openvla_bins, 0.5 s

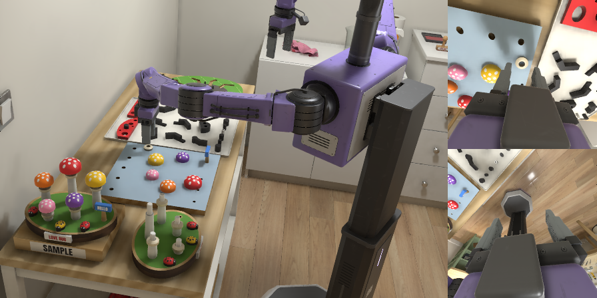R 190 -342 1789, -8 85 52, 61 -37 70, 94. L -260 -44 1785, -8 85 52, 15 -51 85, 45. Camera 983, 8 -85 -52

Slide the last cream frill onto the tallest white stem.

128 128 128 128 128 128 255 125 151 141 128 128 128 122
